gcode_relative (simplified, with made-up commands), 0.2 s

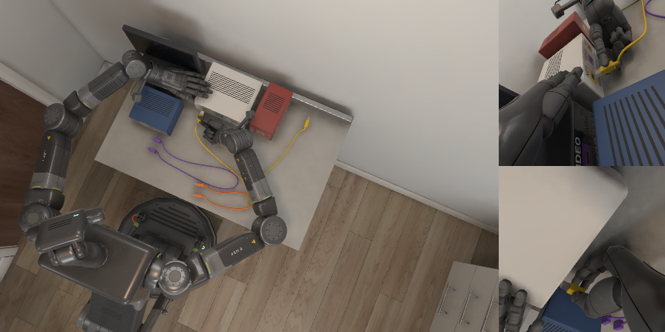R 565 -58 43, 19 97 -15, -3 -15 -99, 6, tips 15 36 124, 24 56 126, 6 57 125, -10 43 56, -22 42 50. L 630 44 45, 7 -15 -99, -21 96 -16, 30, tips 56 -104 75, 26 -143 98, 5 -154 101, -18 -143 99, -40 -123 85. Base. Camera 291 -361 1363, 14 6 -99, 39 -92 0

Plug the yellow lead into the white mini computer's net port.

T1 G91 G1 X2.2 Y0.1 Z-0.5 A-0.3 B0.2 C-0.4 S0.0
T2 G91 G1 X0.0 Y0.0 Z0.0 A0.0 B0.0 C0.0 S14.7
T2 M100 (middle) -0.2 1.5 0.5
T2 M100 (ring) 0.0 -1.8 -0.8
